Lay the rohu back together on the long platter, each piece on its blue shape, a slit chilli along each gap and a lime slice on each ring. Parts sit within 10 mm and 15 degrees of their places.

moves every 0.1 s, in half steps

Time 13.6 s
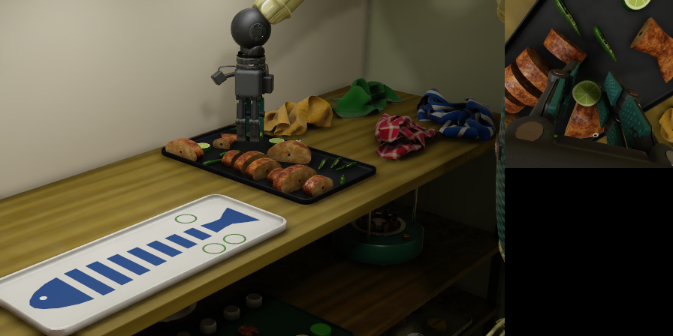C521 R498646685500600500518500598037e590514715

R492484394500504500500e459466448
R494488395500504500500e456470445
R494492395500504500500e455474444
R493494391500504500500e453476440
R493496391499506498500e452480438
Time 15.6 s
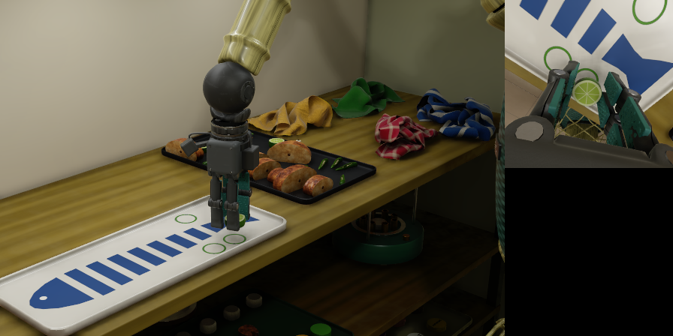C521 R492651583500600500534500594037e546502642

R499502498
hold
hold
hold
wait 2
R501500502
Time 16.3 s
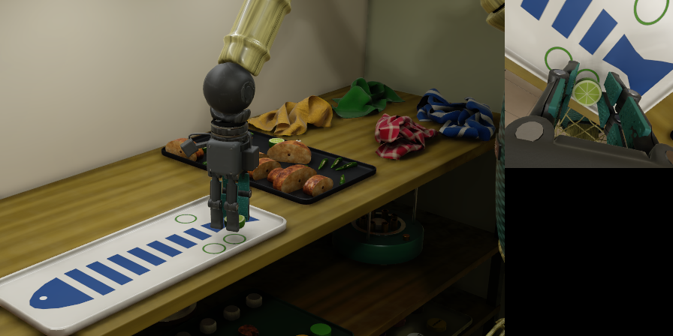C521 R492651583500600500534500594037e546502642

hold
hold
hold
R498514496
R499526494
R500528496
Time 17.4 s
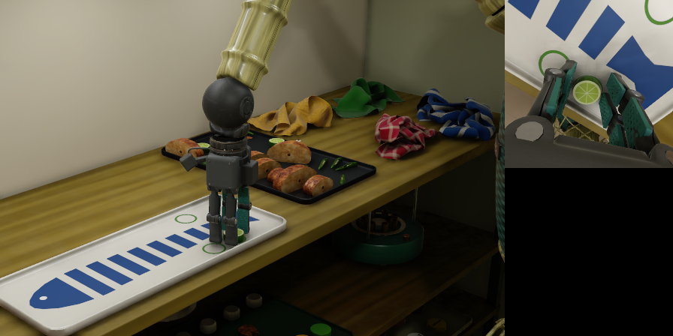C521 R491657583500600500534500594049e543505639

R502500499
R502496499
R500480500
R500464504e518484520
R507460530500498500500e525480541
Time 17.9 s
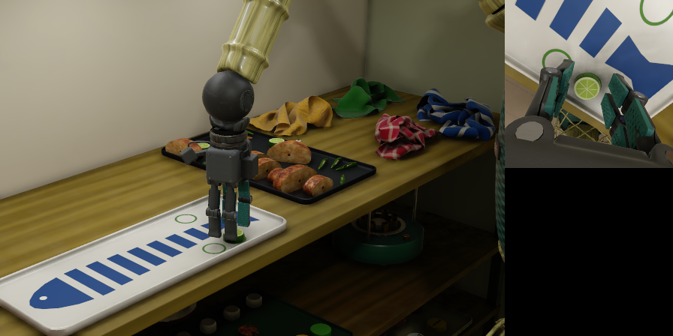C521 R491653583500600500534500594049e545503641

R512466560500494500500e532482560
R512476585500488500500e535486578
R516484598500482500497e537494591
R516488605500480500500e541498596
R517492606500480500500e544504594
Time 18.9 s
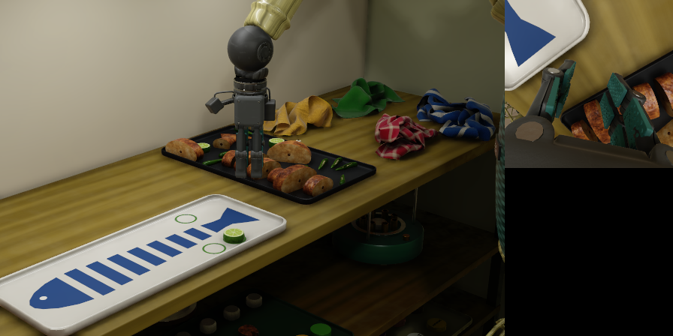C521 R500645636499600499501501600046e569503689

R516498605502480499500e558522579
R514500605502480499500e560524576
R516498605502480499500e561526571
R517500606502480499500e562528569
R516502605501480502500e564530563
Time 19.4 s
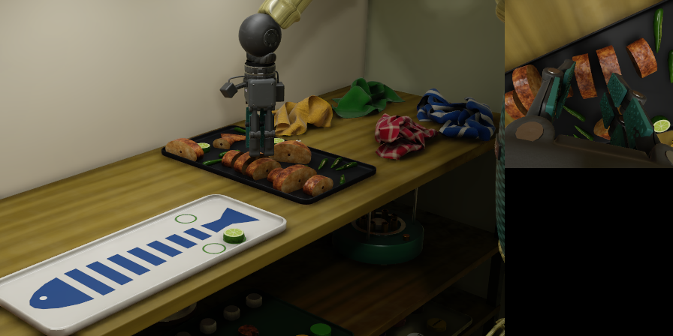C521 R505645666500600499482501598046e587511711

R514502605501480502500e564532559
R515502607502480499500e560534556
R515504603502480499500e558536551
R515508601502480499500e555536545
R513508588503480501500e548534538
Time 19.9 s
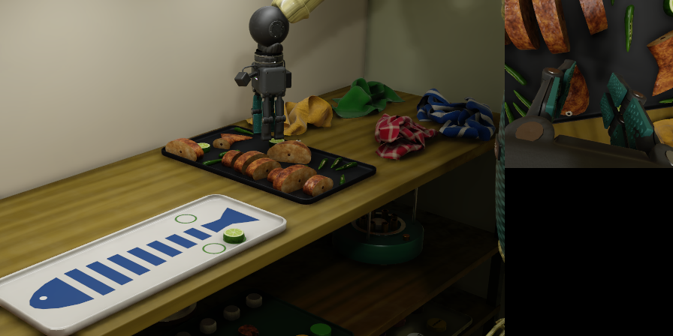C521 R509646695500600499463501593046e604521727

R509508575501480502500
R508510551500486500500
R506510532502492499500
R501506513
hold
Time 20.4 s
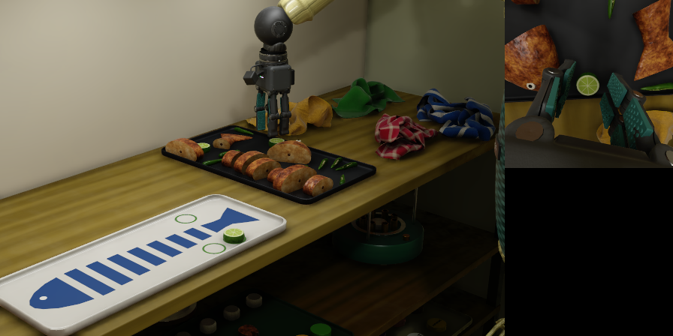C521 R511649708500600499453500588046e610526732

hold
hold
hold
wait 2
R501496497
hold
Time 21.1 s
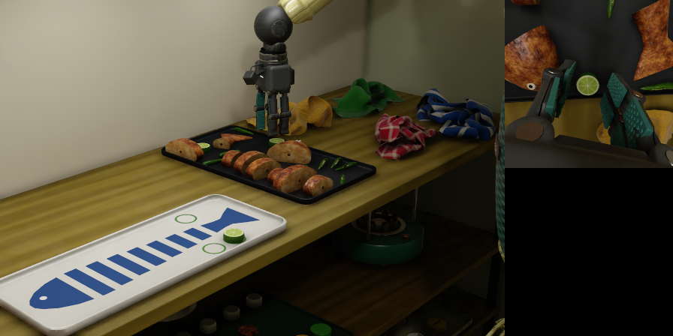C521 R511649708500600500453500588046e610526732

R499498498
R499500498
hold
R499506498
R499520498
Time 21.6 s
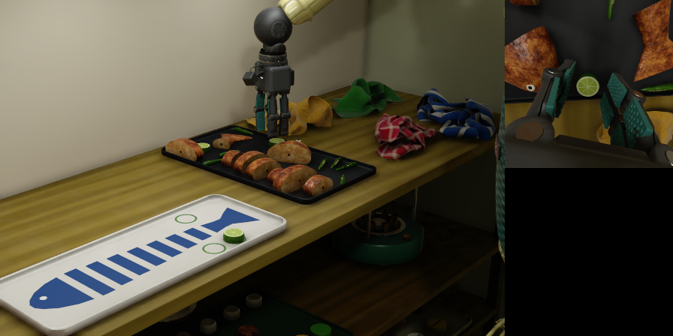C521 R511650708500600500453500588046e610526732

R499530498
R500532500e489516505
R500526500
R500516500
R501508497
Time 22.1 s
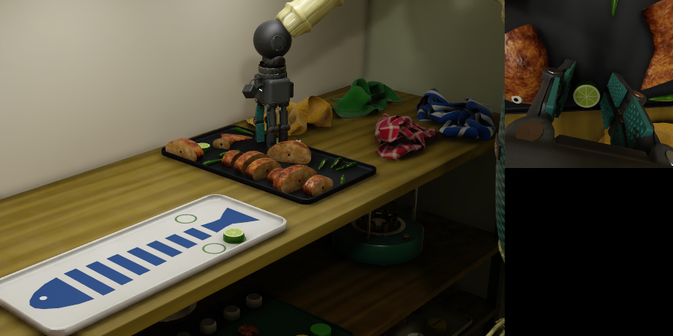C521 R511657708500600500453500588046e606529732

R501504497
hold
R500500500
R500500500500500500489
hold
R499498498
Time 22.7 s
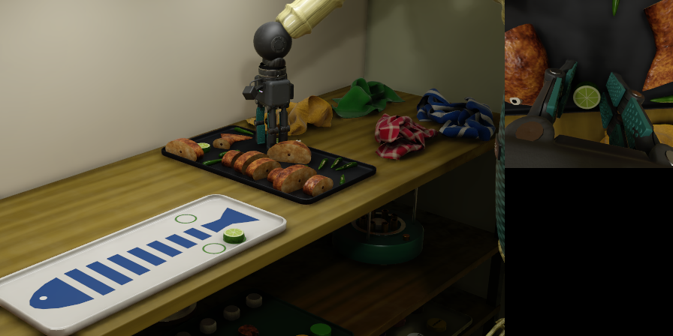C521 R511658708500600500453500588037e606529732

hold
R499496498
R501478497
R501458493
R496450471e507476490
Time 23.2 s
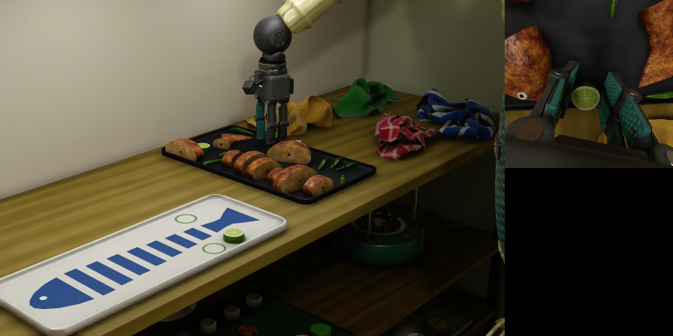C521 R511653707500600500453500588037e608527732

R488454444500504500500e489472481
R483464418500508500500e466464467
R480472402502510499500e450460457
R478478392500510500500e441462452
R478486392499510498500e438466449
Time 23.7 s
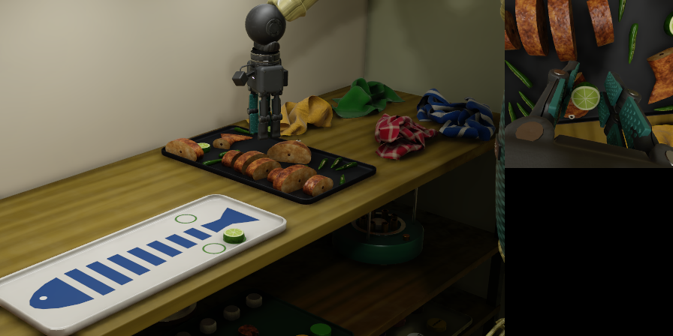C521 R506644685499600500459499591037e598517722

R477488394499512498500e436468445
R477490394498512501500e439470442
R477492394498512501500e438474440
R478494393500512500500e439476438
R478496392500512500500e437478434
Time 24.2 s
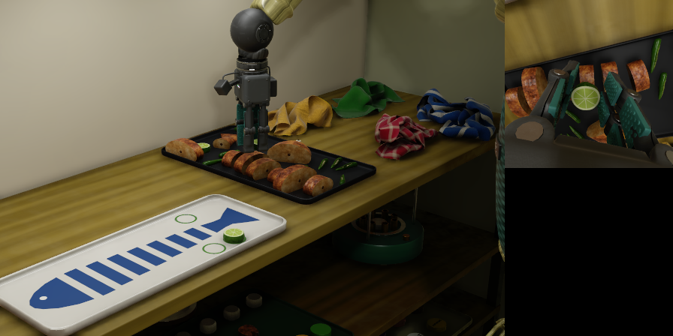C521 R499641655500600501470499595037e580508705

R478498392498512501500e440482430
R476498392498512501500e440484426
R476500392498512501500e442488425
R477500394498512501500e444490424
R477502394500512500500e445492422
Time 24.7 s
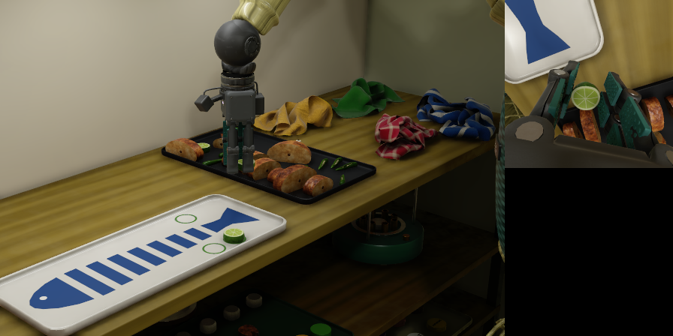C521 R493641626500600500481500598037e563504683

R477504394500512500500e446496419
R476506392498512501500e452500417
R476506392498510501500e453502416
R478508392498512501500e455506415
R477512394498512501500e457510414
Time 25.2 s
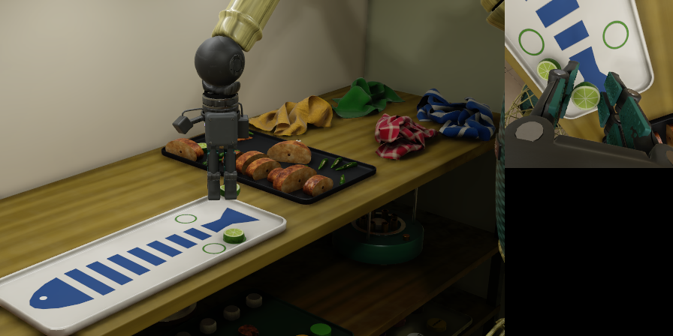C521 R487643596500600500492500600037e549504659

R479518400500512500500e458516416
R480522411500512500500e464518424
R483524429498510501500e470518439
R489524452498508501500e478516457
R494520476e487512475
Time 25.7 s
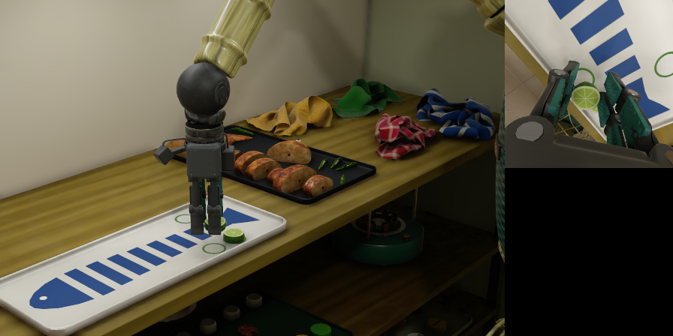C521 R482649574500600500502500600037e540509640

R499512492e494506492
Re498502501
hold
hold
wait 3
R501500502
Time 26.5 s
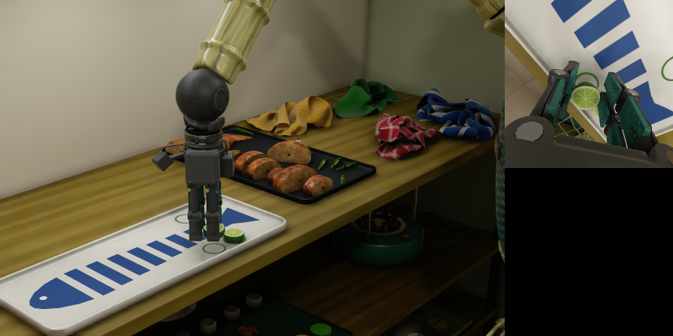C521 R482651573500600500503500600037e539509639

hold
hold
hold
R499514498
R500526496
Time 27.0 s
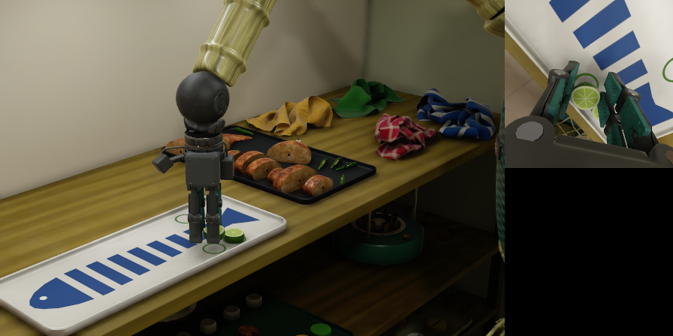C521 R482653573500600500503500600037e539510639

R501526497
R500518500
R500512500
R502506499501500502508
R502502499
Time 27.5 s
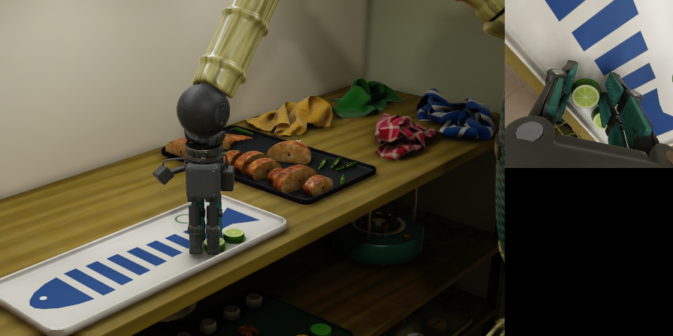C521 R482657573499600500502500600045e537512636

R500500500
hold
R500496500
R502480499e506494513
R503462503500498500500
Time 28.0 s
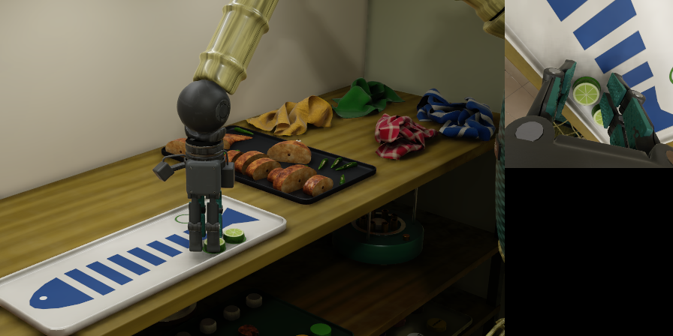C521 R482654573499600500502500600045e538511637

R514456527500488500500
R526458552500478500500
R539466577499470498500e539478588
R545476591499464498477e544484603
R548486597500462500500e546490602
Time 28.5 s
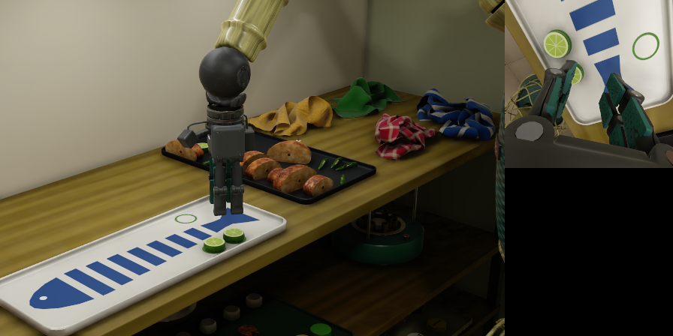C521 R491645591499600499477500597035e547505656

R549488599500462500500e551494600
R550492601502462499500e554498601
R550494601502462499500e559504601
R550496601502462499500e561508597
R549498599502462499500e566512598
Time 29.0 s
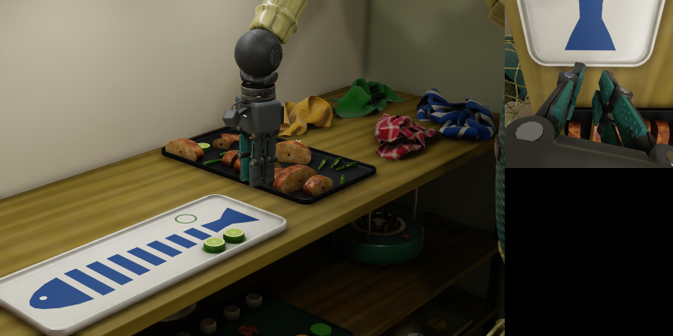C521 R504643619499600500443500582022e563505684

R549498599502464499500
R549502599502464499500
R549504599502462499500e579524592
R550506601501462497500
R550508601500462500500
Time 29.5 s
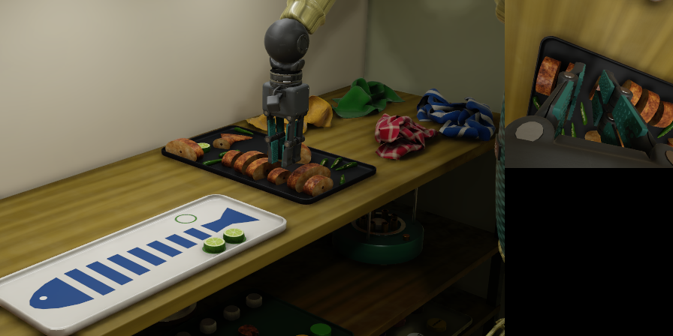C521 R518644647499600499418500557022e585511710

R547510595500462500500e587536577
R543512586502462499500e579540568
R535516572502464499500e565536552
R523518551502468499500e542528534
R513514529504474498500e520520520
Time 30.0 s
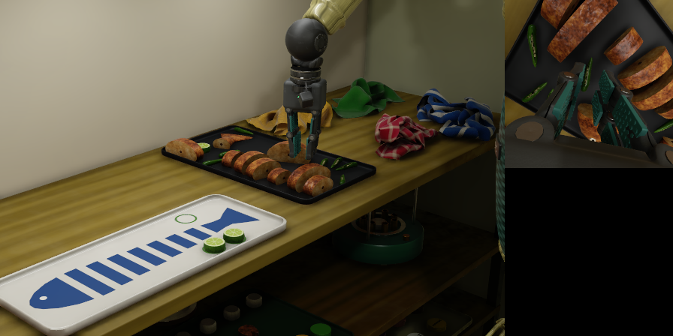C521 R528648666500600499404500527022e605521727

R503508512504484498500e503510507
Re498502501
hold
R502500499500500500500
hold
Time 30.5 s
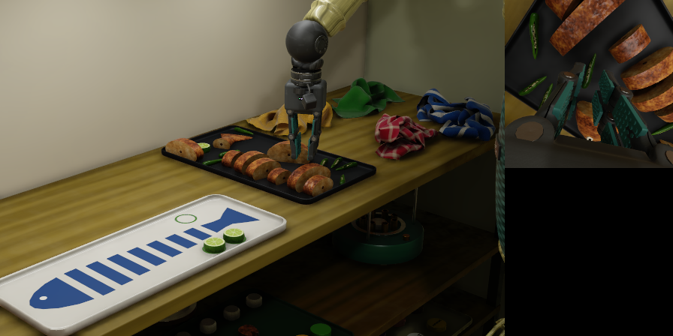C521 R528649667500600500403500523022e606522728

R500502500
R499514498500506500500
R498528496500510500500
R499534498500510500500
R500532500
